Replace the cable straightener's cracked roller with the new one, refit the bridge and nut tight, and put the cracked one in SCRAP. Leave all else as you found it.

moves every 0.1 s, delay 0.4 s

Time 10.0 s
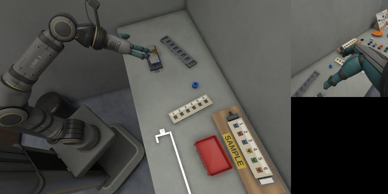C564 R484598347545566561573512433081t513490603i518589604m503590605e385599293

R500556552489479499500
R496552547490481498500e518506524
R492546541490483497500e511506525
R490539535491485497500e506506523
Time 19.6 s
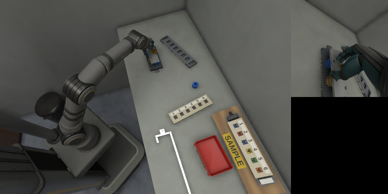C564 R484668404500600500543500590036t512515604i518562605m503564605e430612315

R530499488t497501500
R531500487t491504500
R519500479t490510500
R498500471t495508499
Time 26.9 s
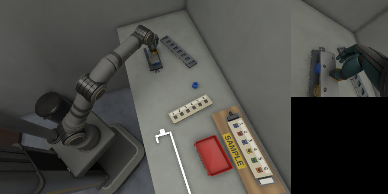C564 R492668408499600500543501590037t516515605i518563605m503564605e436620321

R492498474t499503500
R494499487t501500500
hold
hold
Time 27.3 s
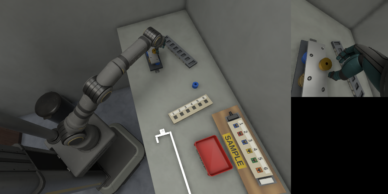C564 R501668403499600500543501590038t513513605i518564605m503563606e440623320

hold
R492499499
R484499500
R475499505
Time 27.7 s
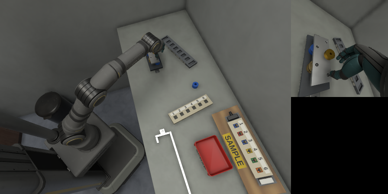C564 R499668396500600500543500590036t512515605i518564605m503563606e437617314

R471500511
R464500515
R463500514i502490500
R478500521i501489499m502491498
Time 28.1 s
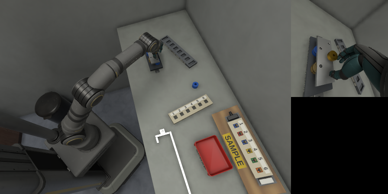C564 R496668396500600500543500590037t513515605i517565605m503563606e436616313

R502499528i500497500m501491498
R520501523m500498499
R527501509i500502500
R528500495m500501500
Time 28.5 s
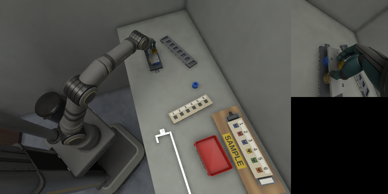C564 R484668402500600500543500590038t513515605i517564605m503567606e430612314

R527499490
R530499488
R531500488t493506499
R516501481t494511499
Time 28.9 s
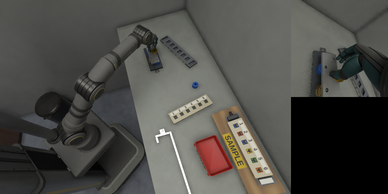C564 R491668408499600500543501590036t513515605i518563605m503563605e435619321

R498500471t498505499
R484498474t500501500e488471471
R478499487e487479481
R474500503
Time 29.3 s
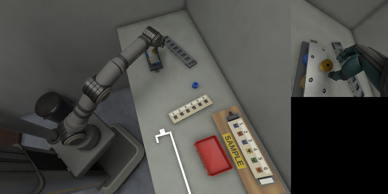C564 R501668404499600500543500590038t513513605i518564605m503563605e439624321

R471500511t501499500
R465500514i501496500
R466500511i501489500
R482501513i501492500m502490499
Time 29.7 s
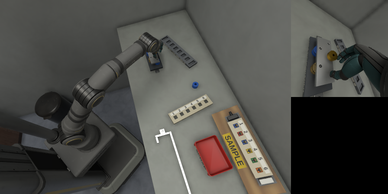C564 R496668396500600500543500590036t512516604i517565605m503563605e436616313

R504500515i501498500m500491499
R522500508i500501500m500498500
R528500497
R522500492m500501500
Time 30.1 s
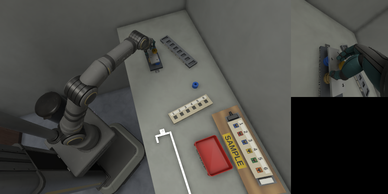C564 R484668401500600500543500590038t513515604i517563605m503567605e431612313

Rm500501500
hold
hold
Rt500502500i500497500m500498500
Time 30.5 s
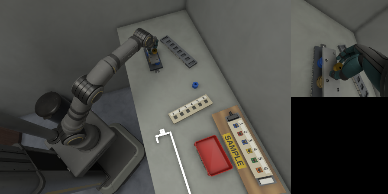C564 R491668403500600500543500590036t513515604i518563605m504563605e434616316

Rt500505500i500495500m500495500
Ri500495500
Rt500504500i500495500m500495500
Rt500504500i500495500m500495500
Ri501500500m500495500
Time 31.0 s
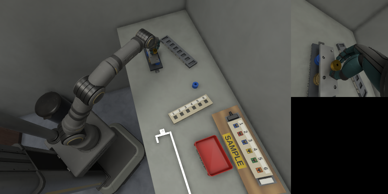C564 R493668402500600500543500590034t513516604i517562605m504562605e436617316

Rt500502500i500497500m500499500
Rt500509498i500493498m500498499
Rt501513497i499490497m500497498
Rt501512497m500496498
R501498500t501513496i499490497m500494498
R501495500
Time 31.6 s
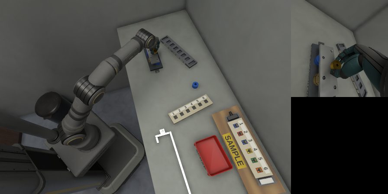C564 R493668402500600500543500590025t513520605i518558606m503557606e436617316

R501491499t501514497
R503486497500502500500i500489498
R505484494500504500500t501515496i500489497
R512489487500509500500
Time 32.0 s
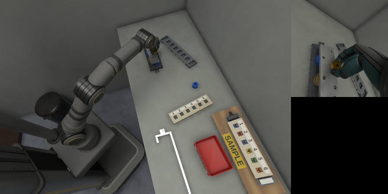C564 R493668402500600500543500590022t513522604i518556605m503556605e436617316

R519495479500515500500t501517495
R526501473500519500500t501518494i499488496m501494498
R528502471500521499500t501519494
R529503469500521499500
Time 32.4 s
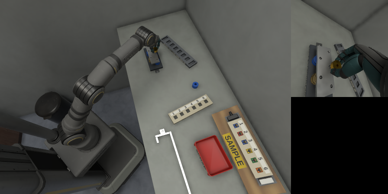C564 R494664402500600500545500589022t513521604i518556605m503556605e435617316

R529502469500521500500
R529502469500522500500
R529503470500522500500
R528508470500521499500
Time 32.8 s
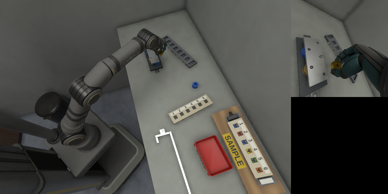C564 R502663393500600500563500578022t513522604i518555605m504556605e433614314

R526515472500519499500
R518526481500514500500
R510533490
R503530497t503518494
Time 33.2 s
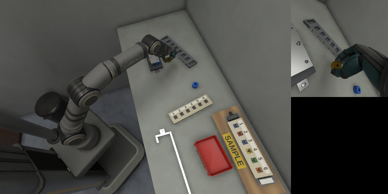C564 R512664381500600500582500557022t512522604i518555605m504556605e433613313

R501522499
R500514500
R500510500
R500506500
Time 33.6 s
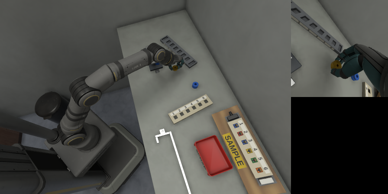C564 R519672373500600501591500541022t512522604i518555605m504556605e434615314

hold
R500500500500501500500
hold
hold
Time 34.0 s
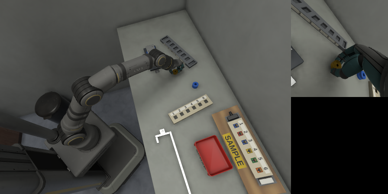C564 R519679373500600500591500541022t513522604i518556605m504556605e435615314

Rt501514496i499491497m500495498
Rt500505499i500497499m500498499
Rt500499500i500501500m500501500
Rt500499500i500501500m500501500
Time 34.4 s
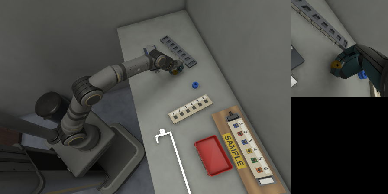C564 R519680373500600500592500540022t513522604i518556605m504556605e435616315

Rt500499500i500502500m500502500
Rt500498500i500502500m500503500
Rt500495500i500506500m500506500
Rt500490500i500511500m500511500
